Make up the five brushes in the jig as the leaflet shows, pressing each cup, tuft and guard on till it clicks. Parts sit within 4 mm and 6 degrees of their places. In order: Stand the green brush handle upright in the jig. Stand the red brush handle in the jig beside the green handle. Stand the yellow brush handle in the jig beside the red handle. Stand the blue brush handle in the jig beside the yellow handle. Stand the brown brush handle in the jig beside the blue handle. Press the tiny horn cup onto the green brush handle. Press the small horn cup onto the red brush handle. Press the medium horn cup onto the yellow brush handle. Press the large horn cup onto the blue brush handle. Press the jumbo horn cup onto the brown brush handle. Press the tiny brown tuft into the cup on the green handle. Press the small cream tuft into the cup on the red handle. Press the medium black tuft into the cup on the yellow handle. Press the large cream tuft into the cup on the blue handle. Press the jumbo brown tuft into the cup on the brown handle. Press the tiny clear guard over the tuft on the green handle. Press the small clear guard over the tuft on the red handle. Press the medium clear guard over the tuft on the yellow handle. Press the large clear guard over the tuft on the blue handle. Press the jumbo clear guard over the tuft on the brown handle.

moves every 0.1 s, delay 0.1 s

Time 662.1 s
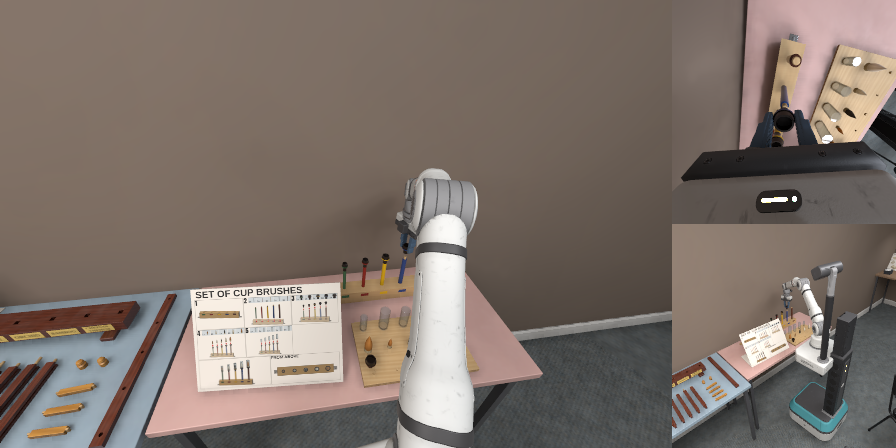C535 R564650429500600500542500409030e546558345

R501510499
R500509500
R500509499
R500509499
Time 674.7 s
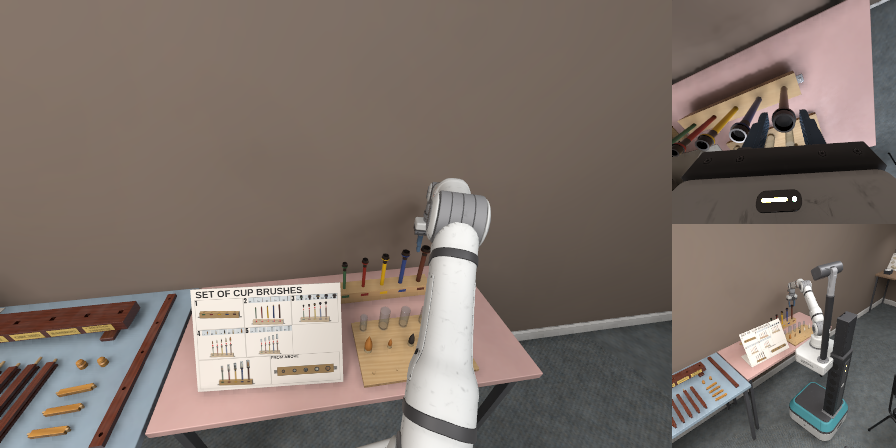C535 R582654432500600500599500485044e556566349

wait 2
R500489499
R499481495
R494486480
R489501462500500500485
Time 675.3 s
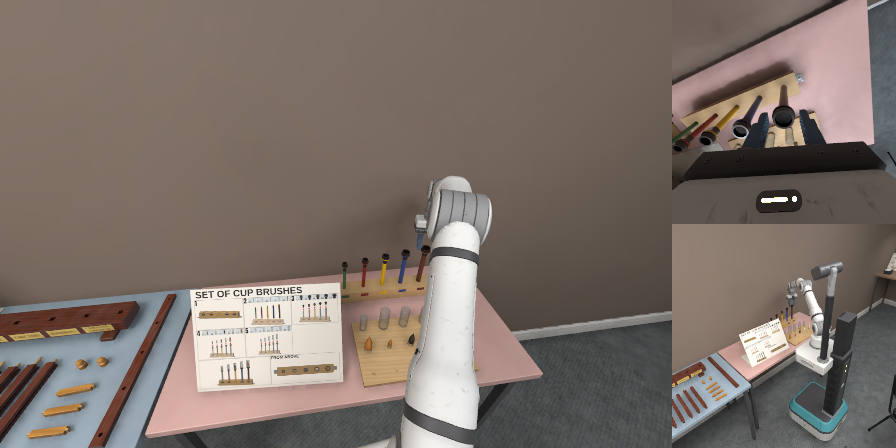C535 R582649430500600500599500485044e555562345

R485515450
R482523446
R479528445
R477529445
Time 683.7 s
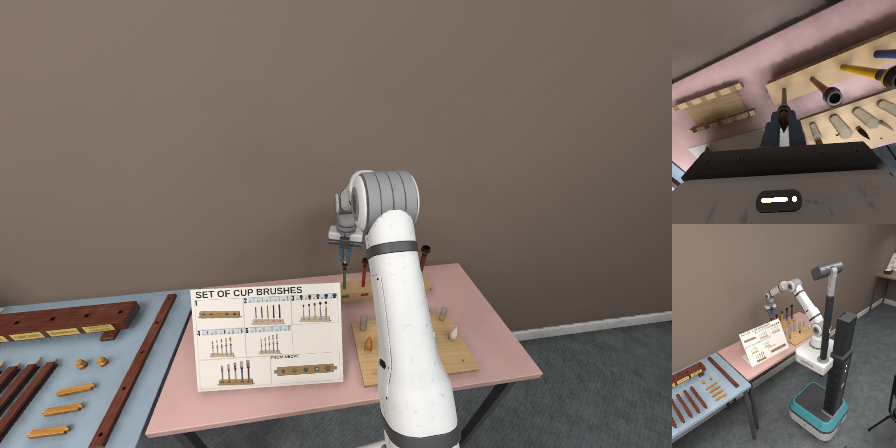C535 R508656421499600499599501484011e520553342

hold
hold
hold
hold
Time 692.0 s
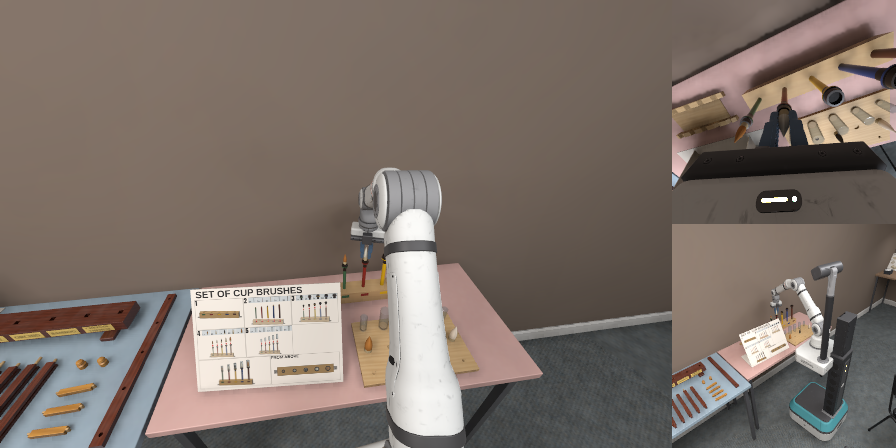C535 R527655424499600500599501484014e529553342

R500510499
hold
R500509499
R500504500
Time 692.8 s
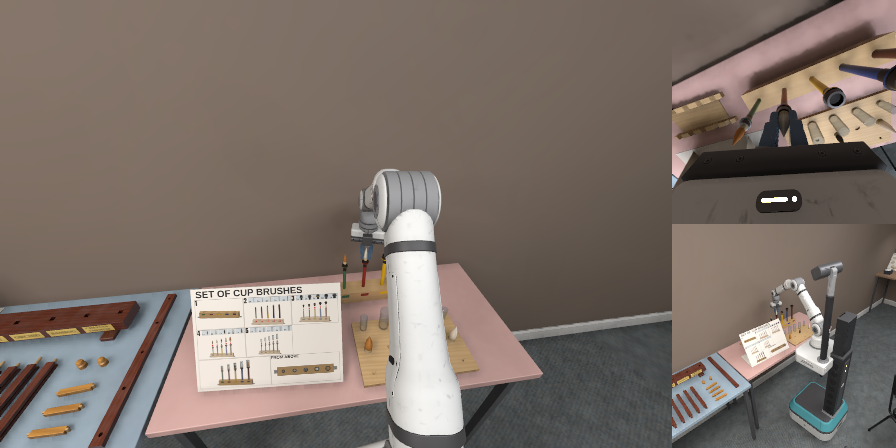C535 R527655424499600500599501484014e529553342

hold
hold
hold
hold
R500502499
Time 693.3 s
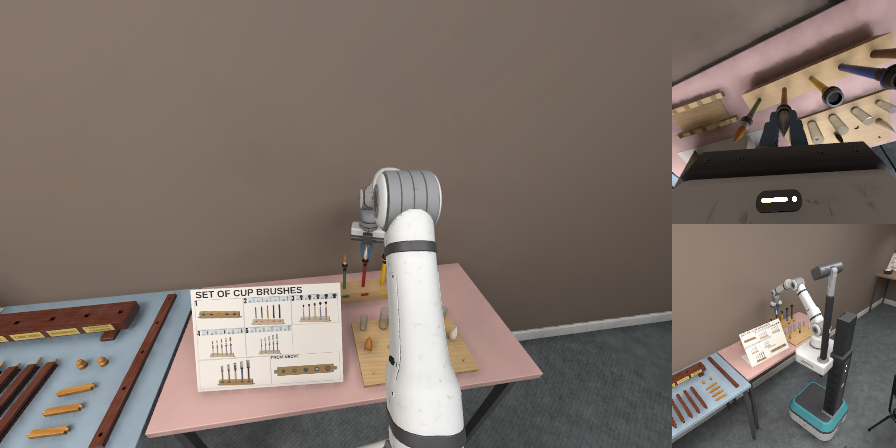C535 R527654424499600500599501484014e529553342

R500504499500500500511
hold
R500501500
hold
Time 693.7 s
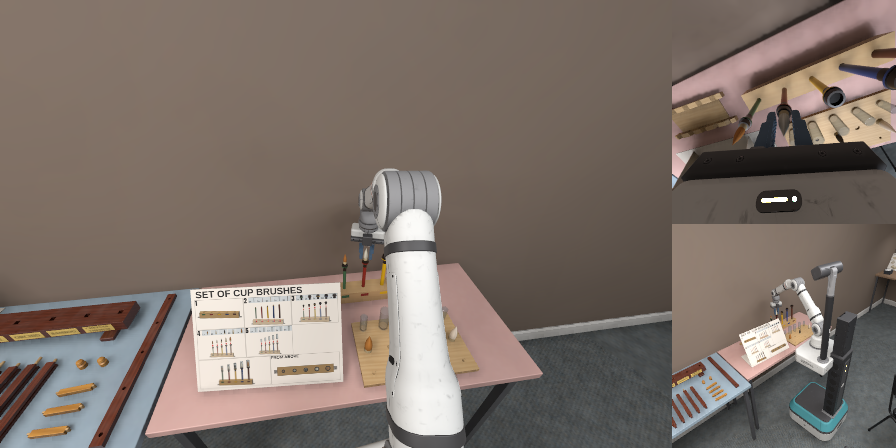C535 R527655424499600500599501484025e529553342

hold
hold
R498494491500500500510
R498489480
R505492468
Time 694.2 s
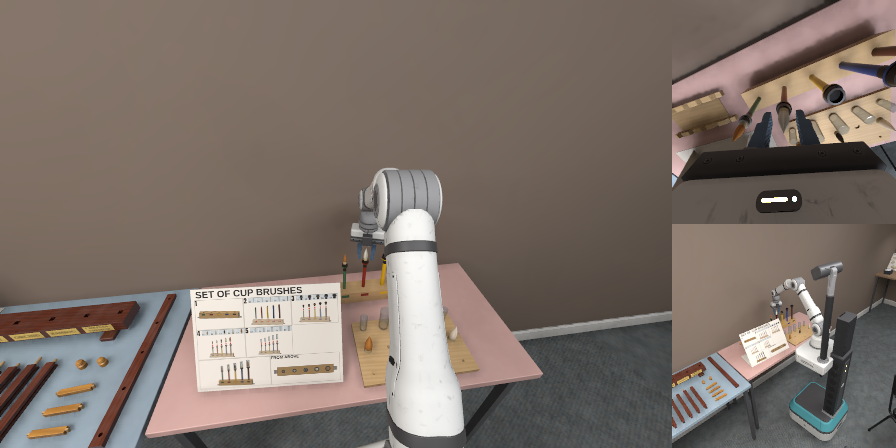C535 R526653420499600500599501484035e529550339

R514502461
R525515458
R532523456
R535527455
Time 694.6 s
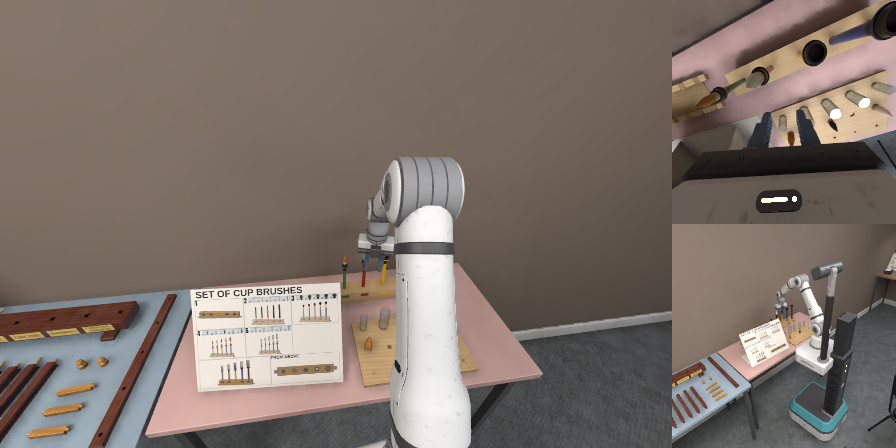C535 R535658404499600501599501484035e533543331

R536528455
R536528455
R536528455
R533526458
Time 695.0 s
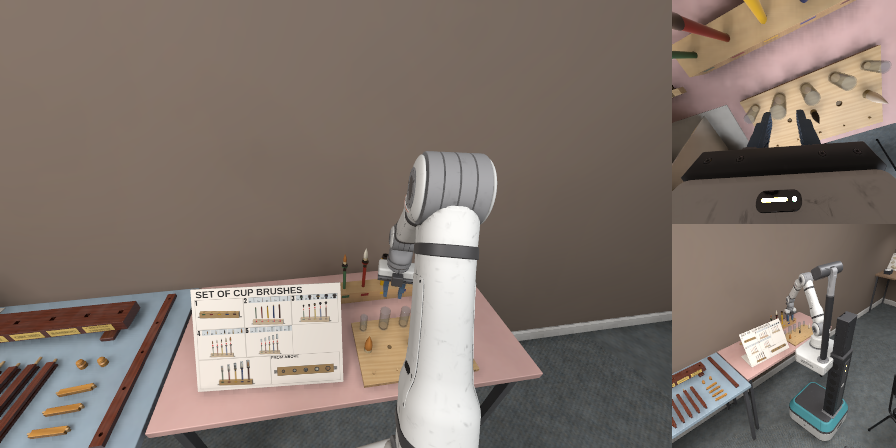C535 R550670386499600500599501484035e540541327

R530525462
R525525468
R521525474499500499500
R514522483
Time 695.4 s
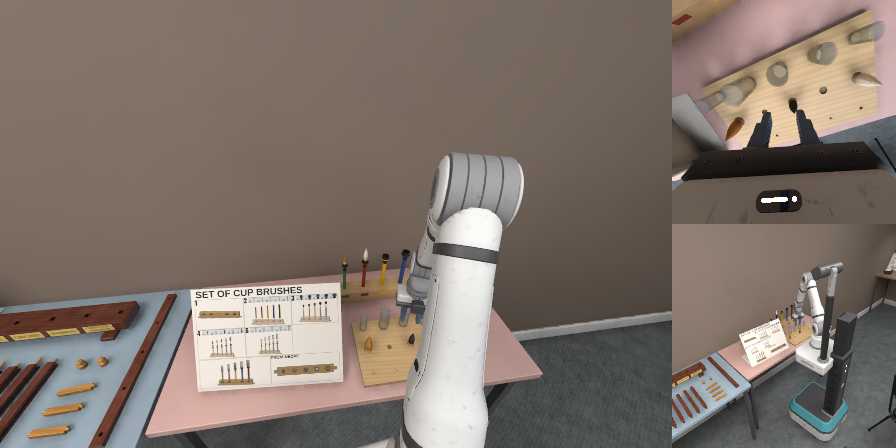C535 R559679374499600500599501484035e546541327

R507517490500500499500
R503509496
hold
hold
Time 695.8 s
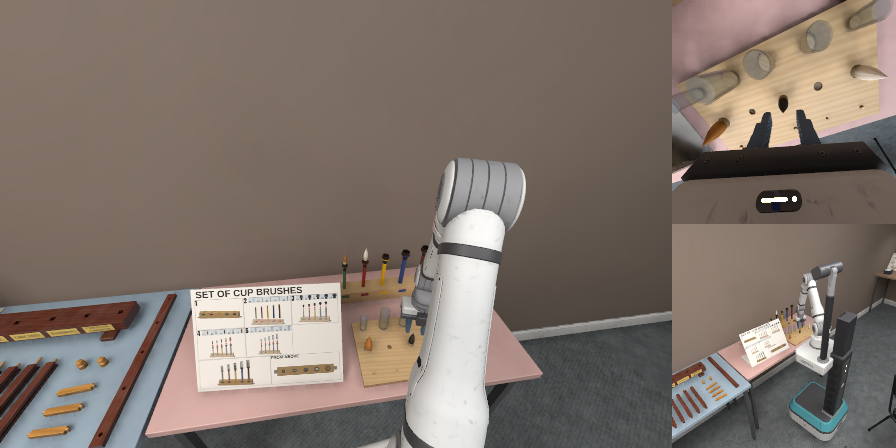C535 R563685370500600500599500484035e550544329

hold
hold
R500513501
R500527501
R499535501
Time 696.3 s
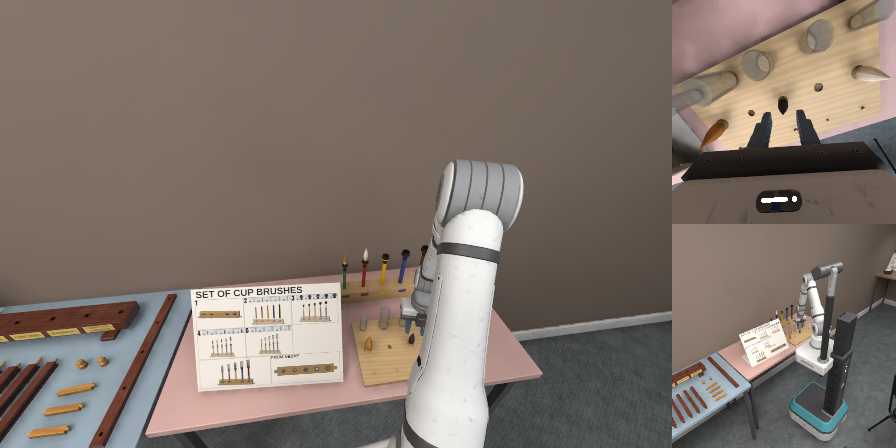C535 R563690371500600500599500484035e551547333

R500533501
R500524500
R500514500
hold
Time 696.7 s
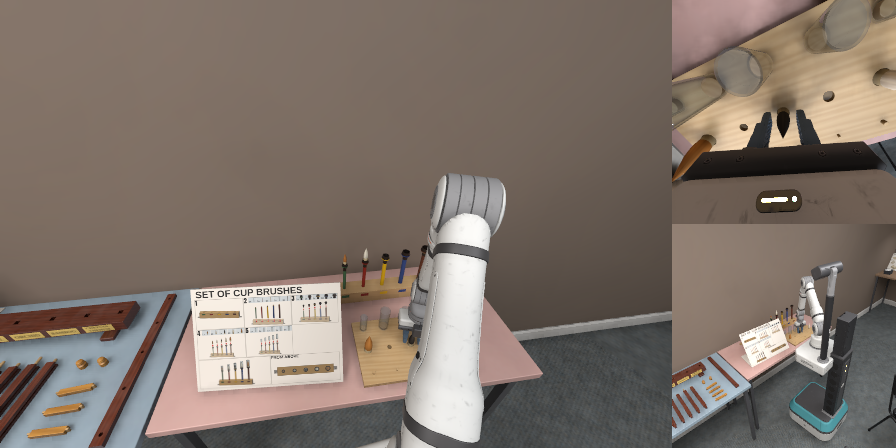C535 R562700371500600500599500484035e553555340

R500501499
hold
R500500500500500500465
R500499500
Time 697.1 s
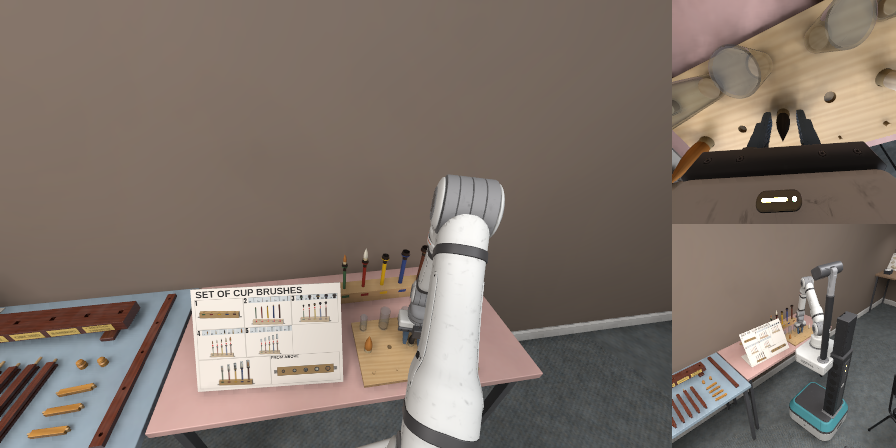C535 R562700371500600500599500484035e553555340

hold
hold
hold
hold
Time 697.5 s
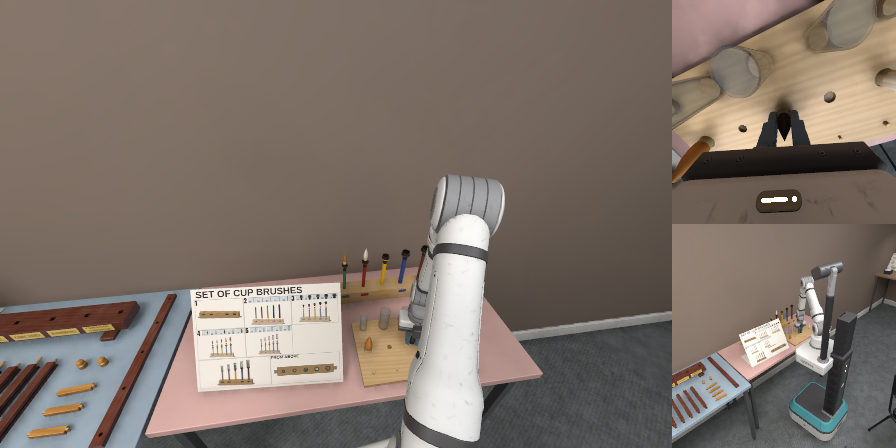C535 R562700371500600500599500484017e553555340

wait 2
R500487500
R499473502
R498459506
R496452512
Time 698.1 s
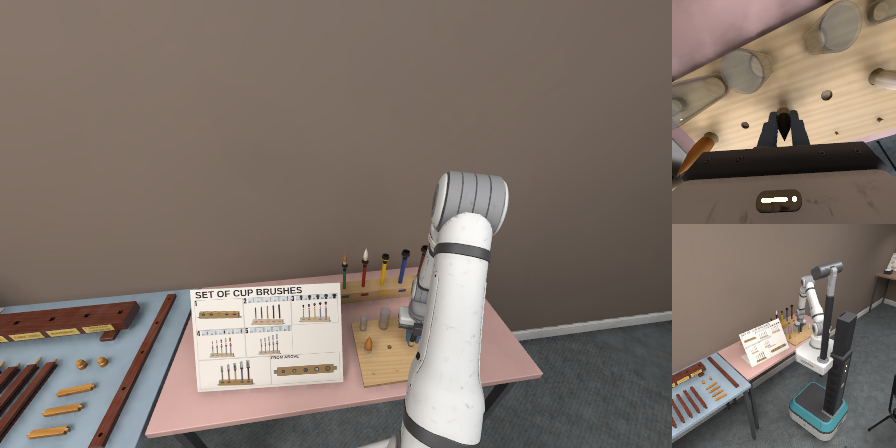C535 R562695371500600500599500484017e552551337

R495447520
R492445527
R489446537
R486449546
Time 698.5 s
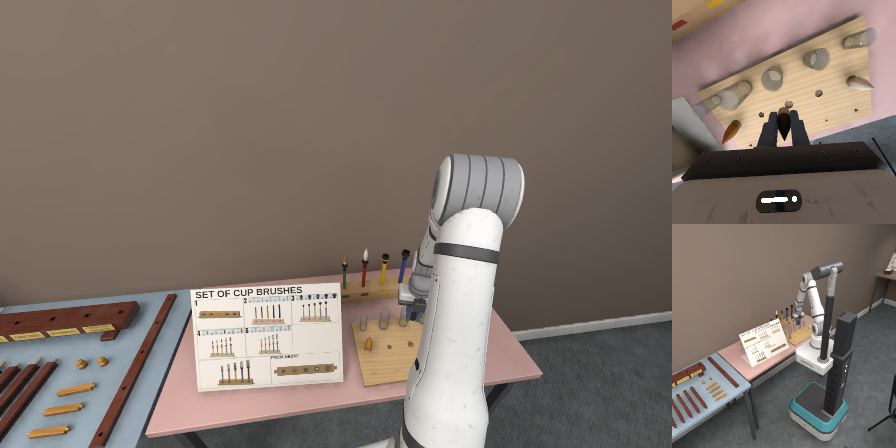C535 R560672380500600500599500484017e544539325

R484456553
R483462558
R482468561
R482472561
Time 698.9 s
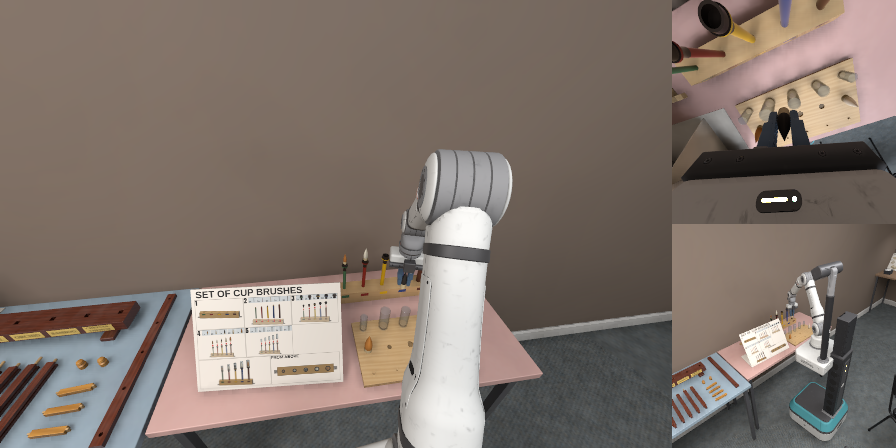C535 R553654401500600500599500484017e540542329

R483477556
R485482549
R489493535
R494501522
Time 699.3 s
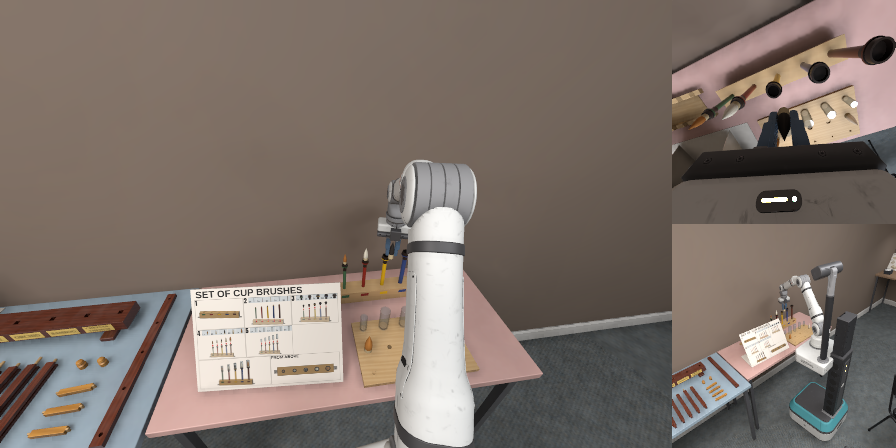C535 R547645421500600500599500484017e538549337

R498504510
hold
hold
R500500500
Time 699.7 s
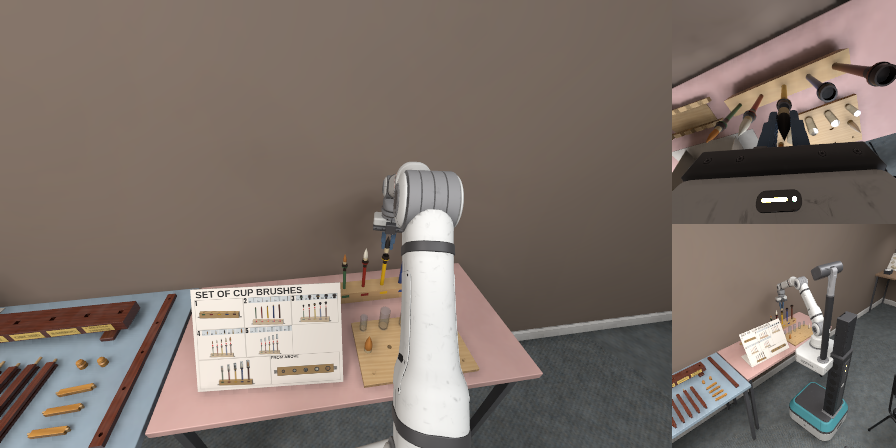C535 R545646427500600500599500484017e537553341

R500500500
hold
hold
R500504499
R500508499499500499500
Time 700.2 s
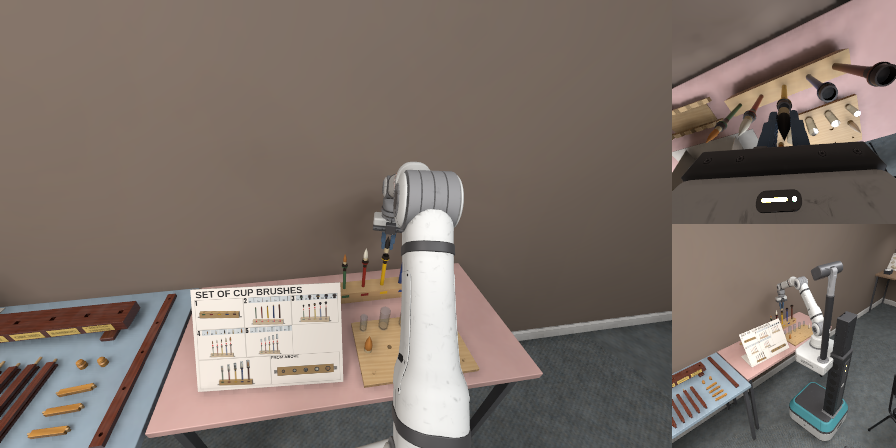C535 R545646427500600500599500484017e537553342

R500511499
R500509500
R501508500
R501507500
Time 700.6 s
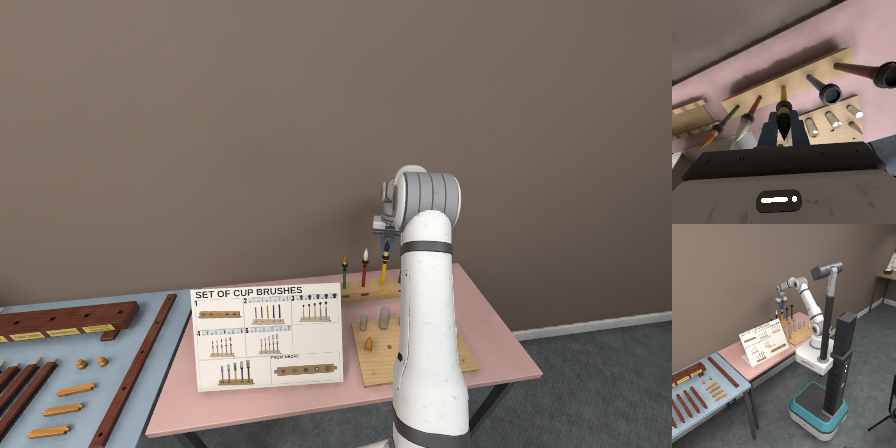C535 R545650427501600499599499484017e537554343

R500508499
R500509499
R500509500
R500511500
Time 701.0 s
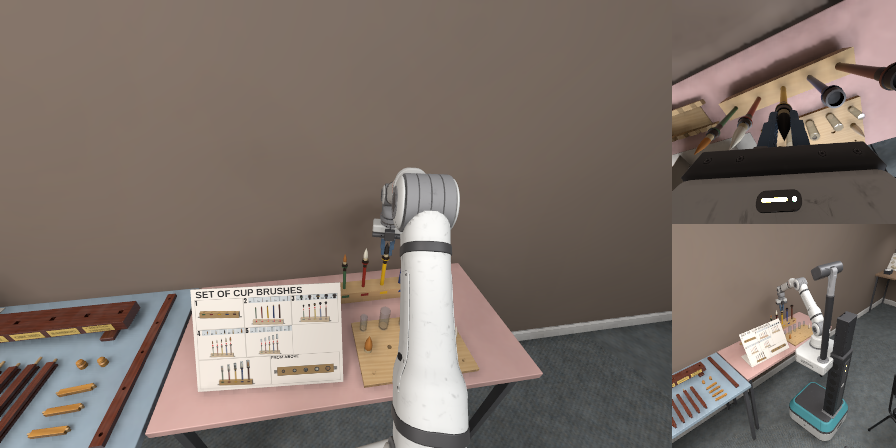C535 R545653427501600500599499484017e537555344

R500511500500500500500
hold
R500505500
R500500500
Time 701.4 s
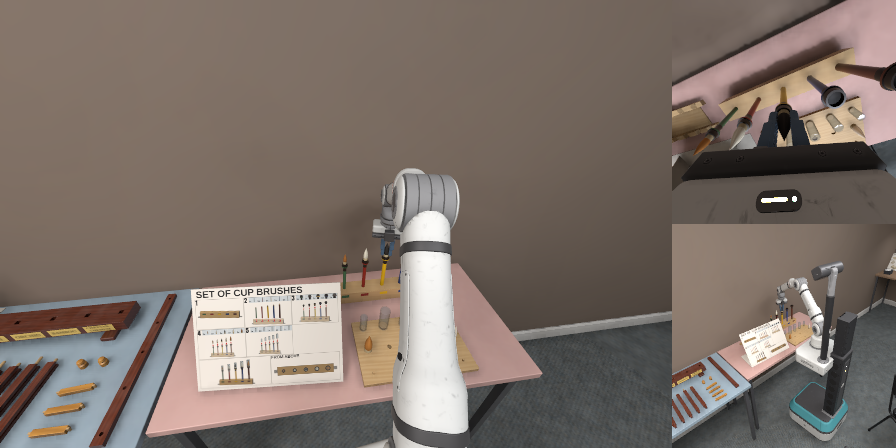C535 R545653427501600500599499484017e537555344

R500497500
R500495500
R500495500
hold
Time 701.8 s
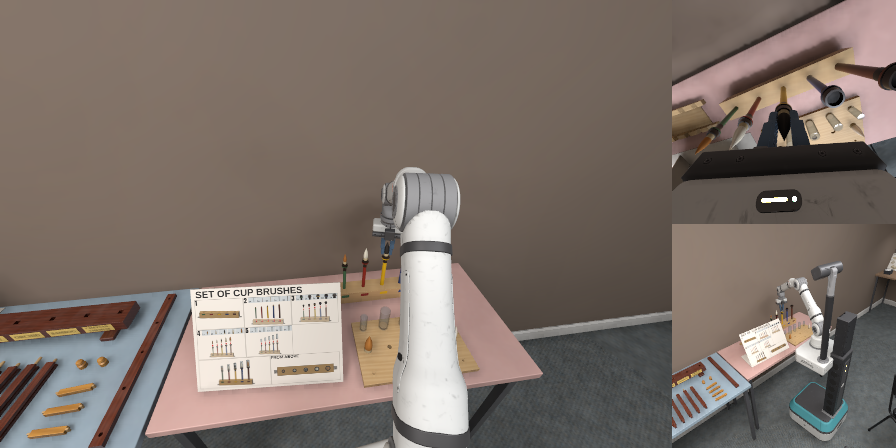C535 R545651427501600500599499484017e537555343

hold
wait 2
R500502500
R500504500500500500511
hold
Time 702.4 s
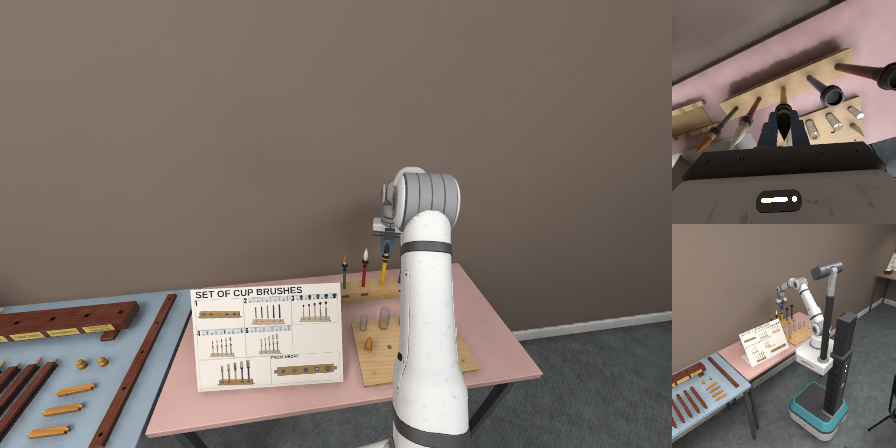C535 R545652427501600500599499484017e537555344

hold
hold
R500500499
hold
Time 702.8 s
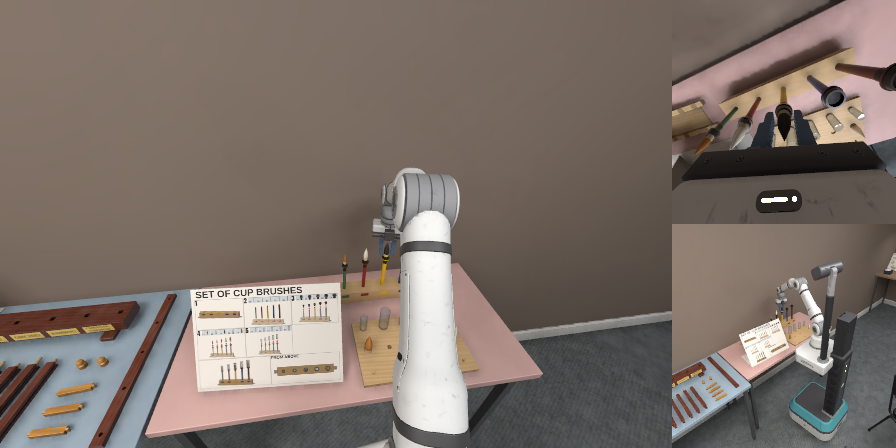C535 R545653427501600500599499484028e537555344

hold
hold
R498493489500500500510
R499488478
R510493466
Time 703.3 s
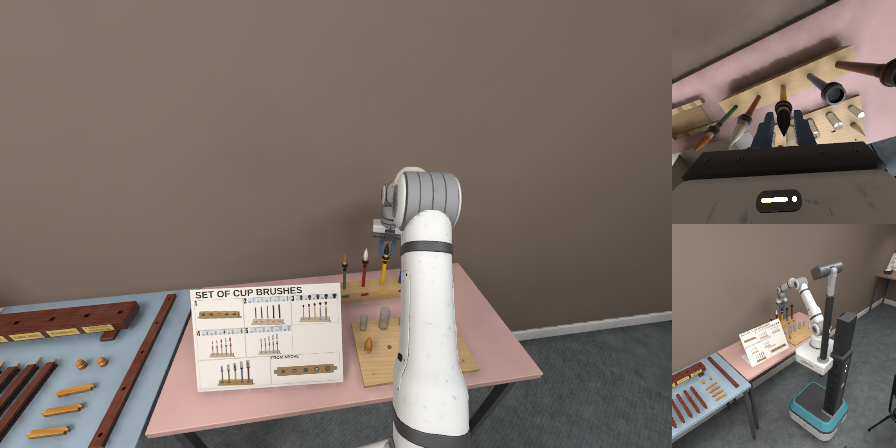C535 R545650422501600500599499484030e537551340

R525505461
R539517459
R546523459
R550527459
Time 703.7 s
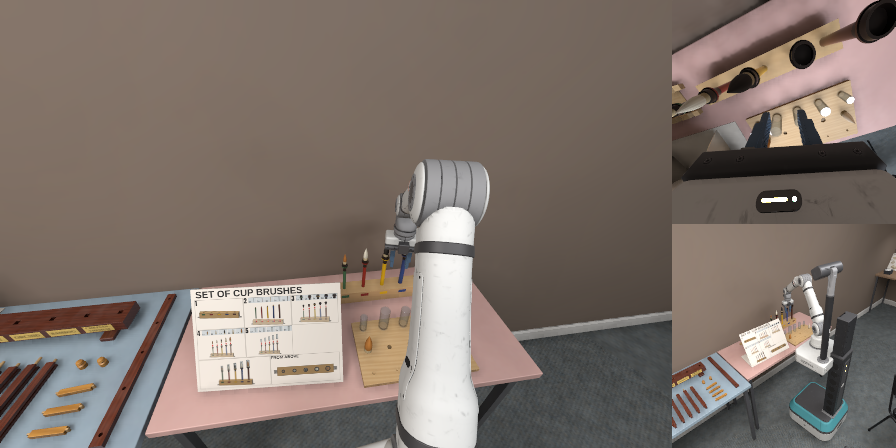C535 R558656407501600500599499484038e543545332

R551528459500500501500
R551528460
R550527460
R547527461
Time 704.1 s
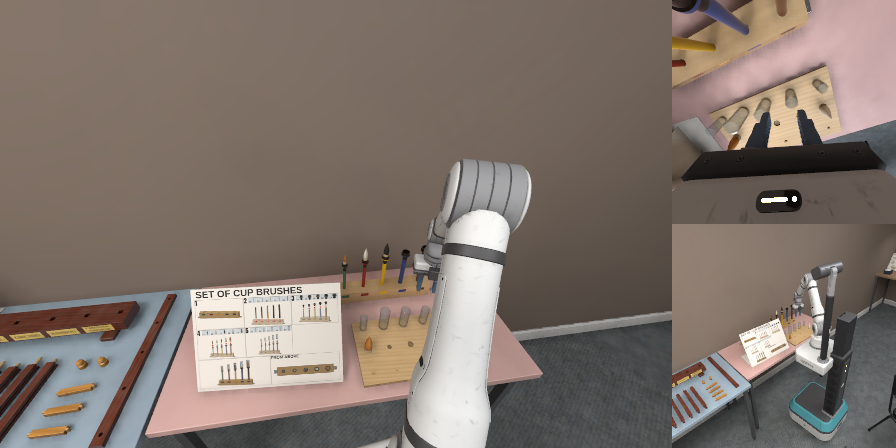C535 R579667391500600500599500484038e554545329

R544526464
R539526468
R533525474
R521523482
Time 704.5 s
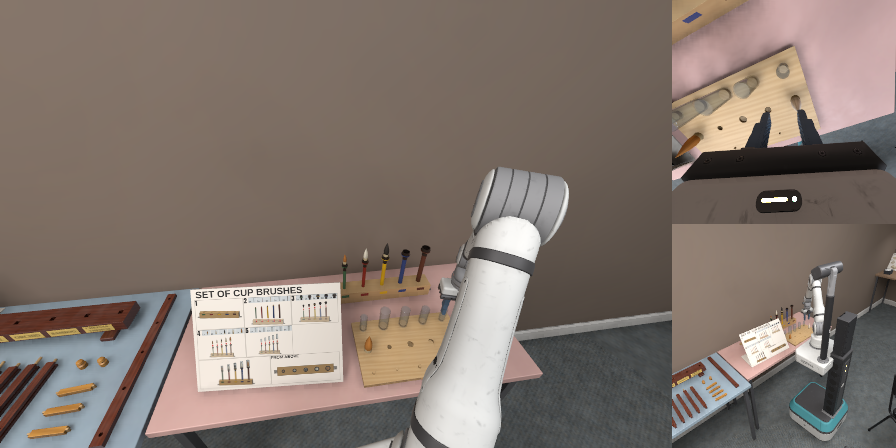C535 R595678378500600500599500484038e565548327

R511519491
R504511497
hold
hold
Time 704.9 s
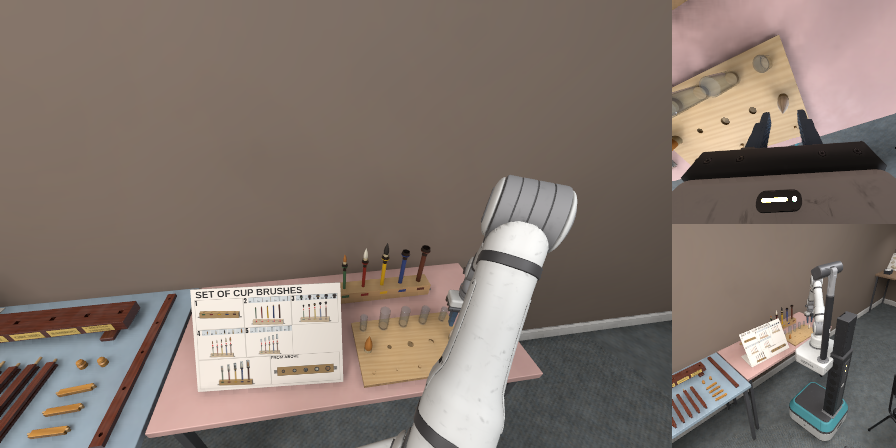C535 R598683375500600500599500484038e568551329

R500499500
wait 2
R499509501
R499520501
R499529501
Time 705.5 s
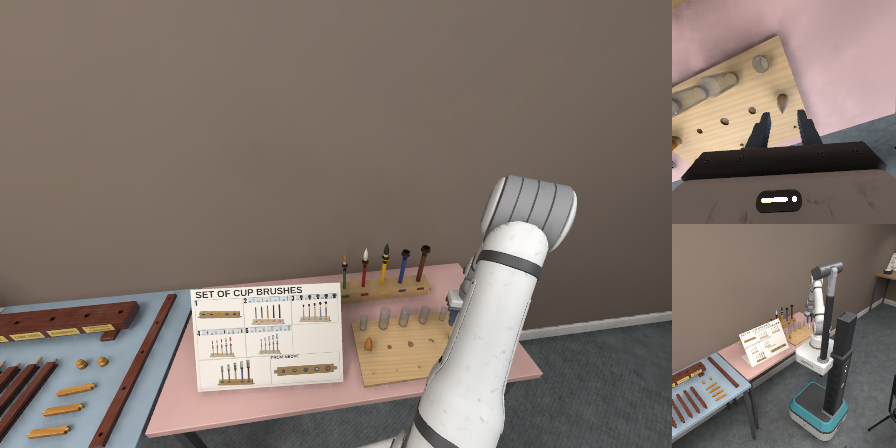C535 R598684376500600500599500484038e569551329

R499531500
R499528500
R500522500
R500514500
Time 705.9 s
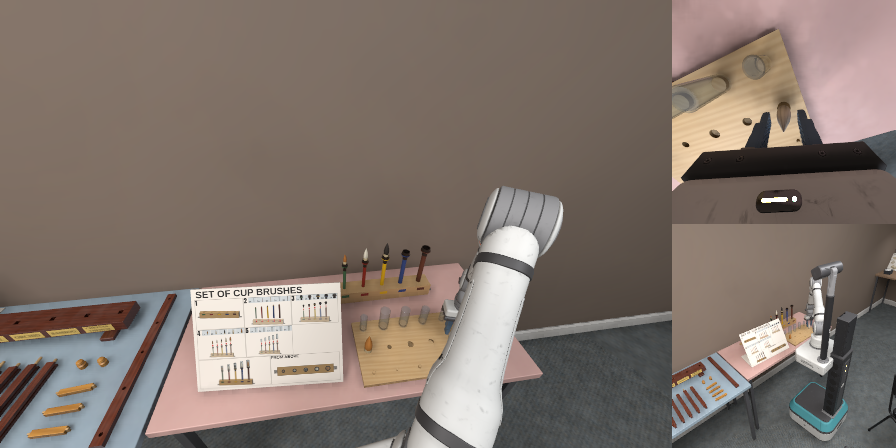C535 R598697376500600500599500484038e573560336

R500507499
hold
hold
R500500500500500500462
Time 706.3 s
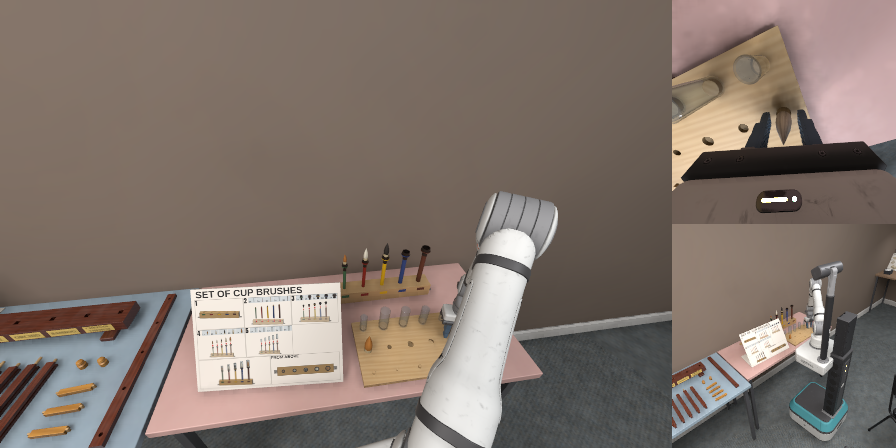C535 R598700376500600500599500484038e573561336

hold
hold
hold
hold
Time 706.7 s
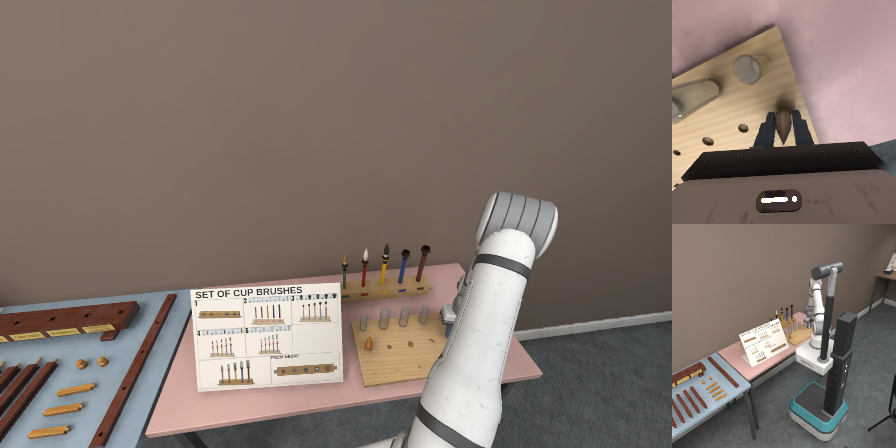C535 R598700376500600500599500484021e573561336

hold
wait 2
R500489500
R499477501
R496464507
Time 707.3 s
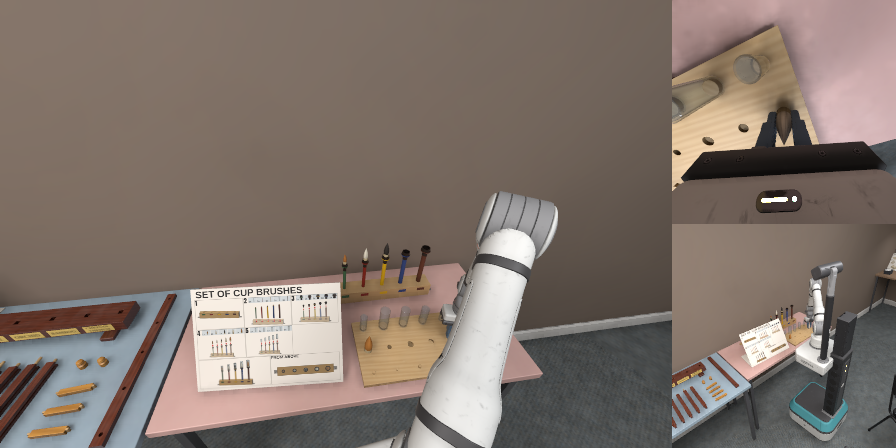C535 R598699376500600500599500484020e573560336

R492460514
R487458522
R483459527
R479459534
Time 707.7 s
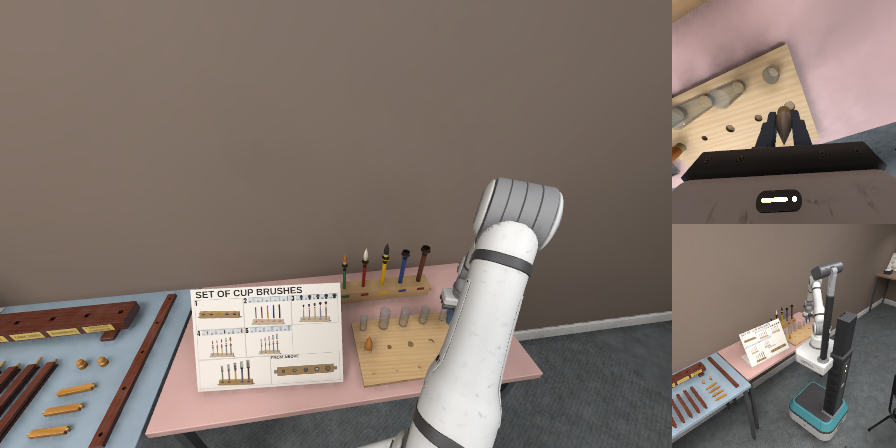C535 R594681382500600500599500484020e564550331

R476458539
R474458541
R474457542
R474458542
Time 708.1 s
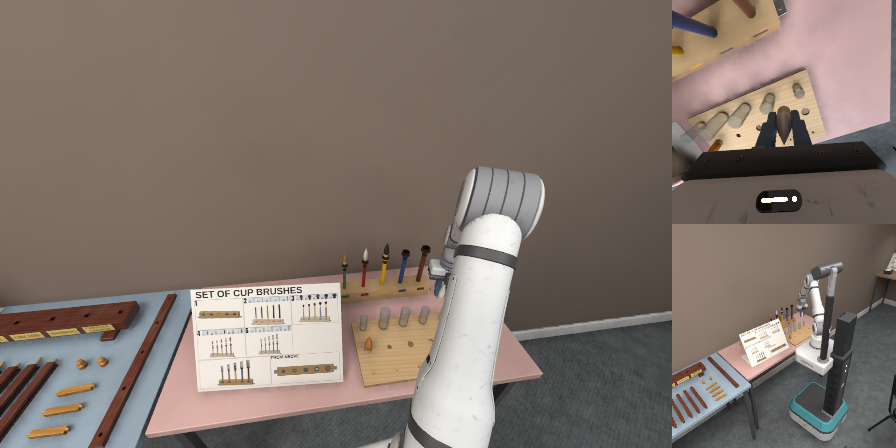C535 R586666395501600500599499484020e557548331

R474459543
R473461544
R472464544
R473473542
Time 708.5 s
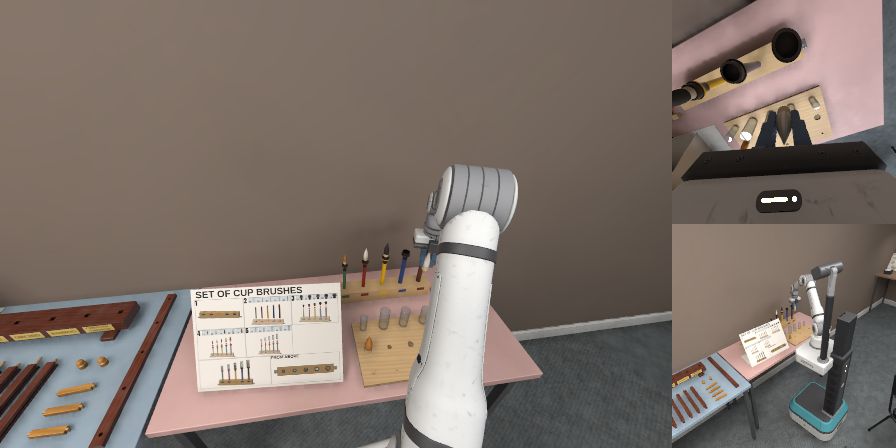C535 R573647415500600500599500484020e549550336

R476484538
R483497528
R491506517
R496507506
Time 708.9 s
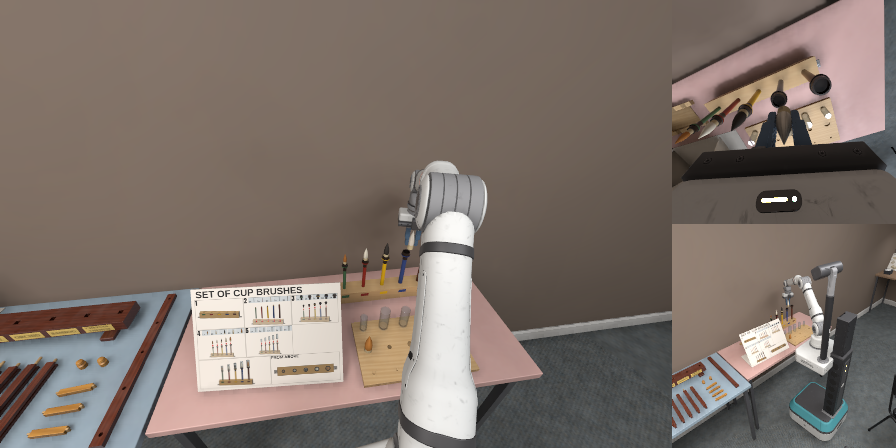C535 R565642427500600500599500484020e546555342

hold
hold
hold
hold
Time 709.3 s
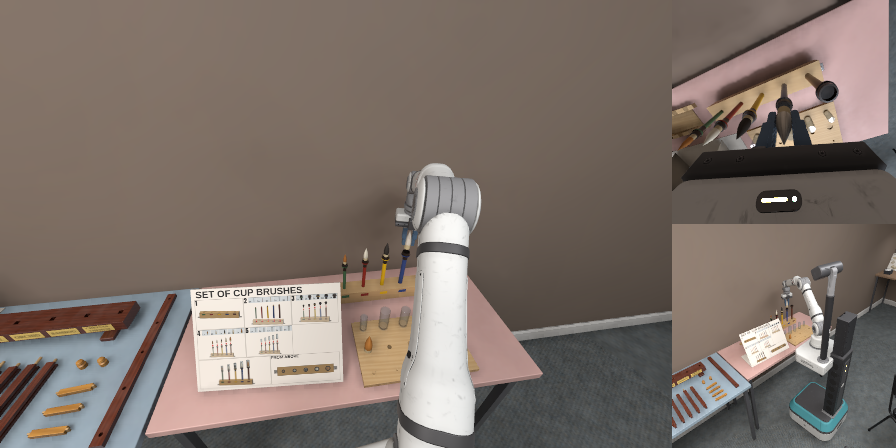C535 R564643429500600500599500484020e546556343

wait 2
R500504500
R501508500499500500500
R501510500
R501509500
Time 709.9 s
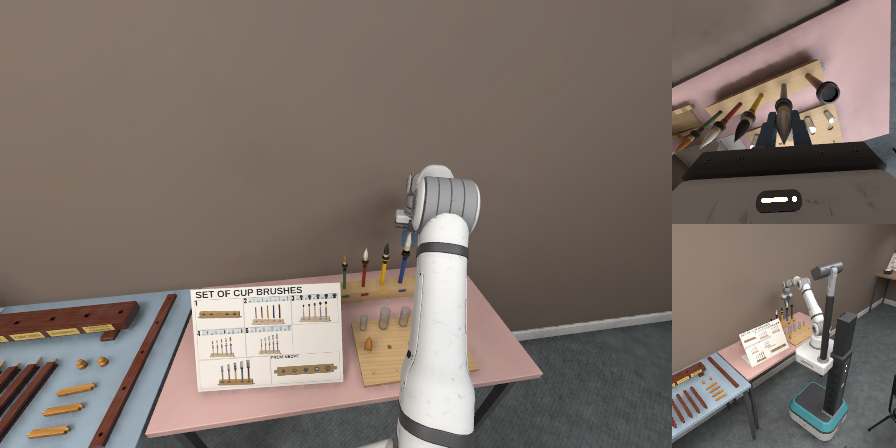C535 R564646429500600499599500484020e546558344

R500507499
R500507500
R500507500
R500508500
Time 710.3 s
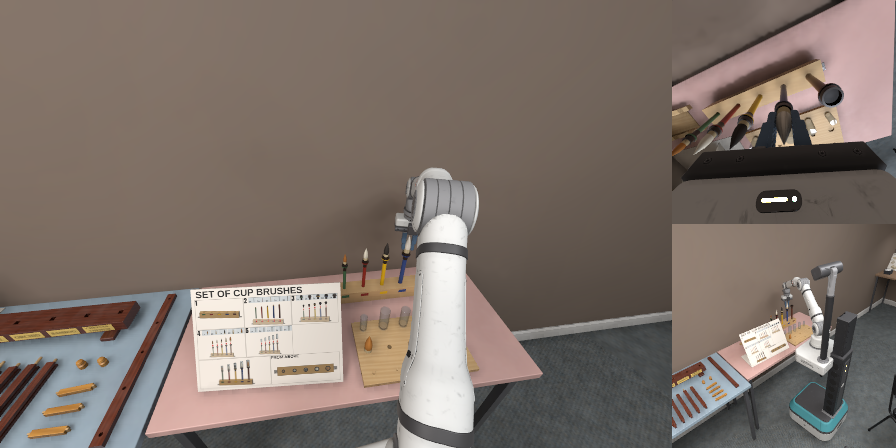C535 R564649429500600499599500484020e546558345

R500509500
R500511499
R500512500
R500511500
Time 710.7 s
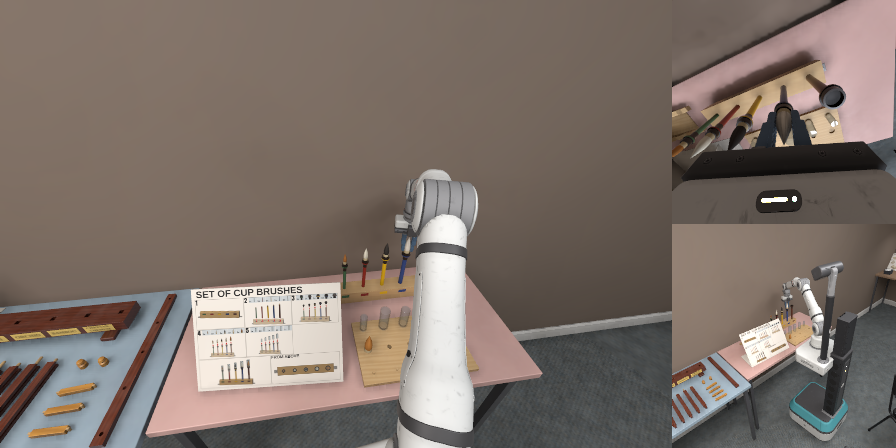C535 R564650430500600500599500484020e547559346

R500506500
R500501500
R500498500
R500496500
hold
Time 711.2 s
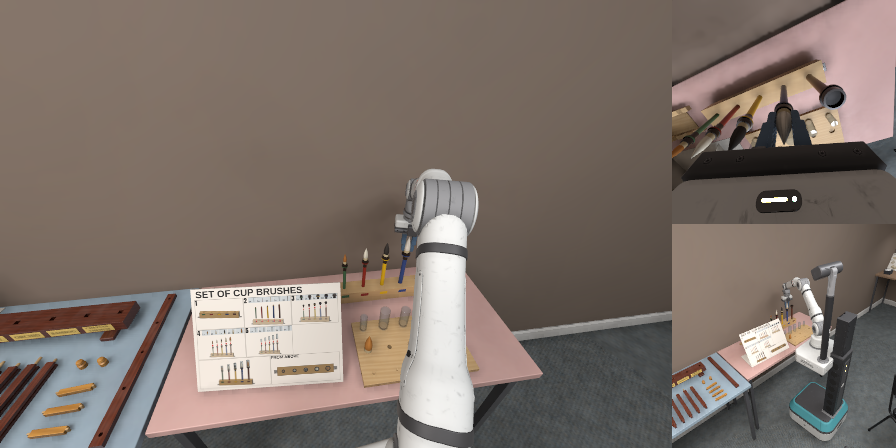C535 R564650429500600499599500484020e546558345

R500497500
hold
hold
hold
